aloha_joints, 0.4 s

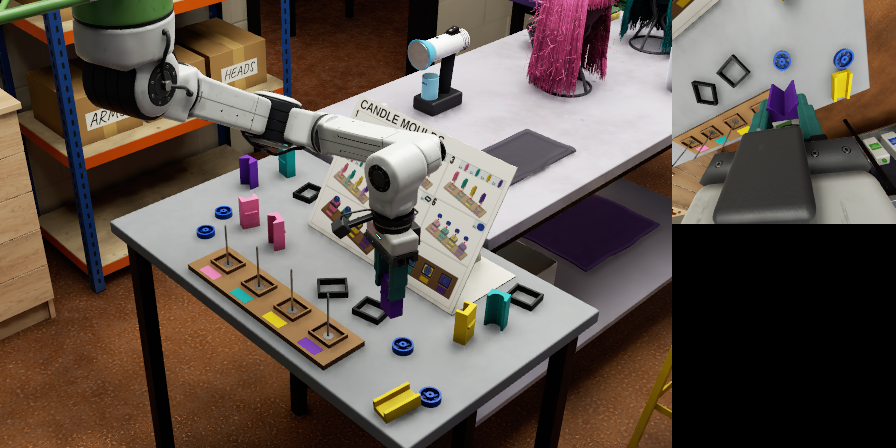R joints -19 58 90 109 -59 -100 -70, 623 -264 1011, 1 0 -100, -29 -96 0, 37. Torso joints 592. Base. Camera -291 -1131 1944, 57 62 -54, 74 -67 0
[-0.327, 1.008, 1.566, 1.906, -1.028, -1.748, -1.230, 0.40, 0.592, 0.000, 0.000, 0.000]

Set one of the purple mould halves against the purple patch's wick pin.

[-0.458, 1.128, 1.662, 2.094, -1.139, -1.712, -0.763, 0.00, 0.593, 0.000, 0.000, 0.000]
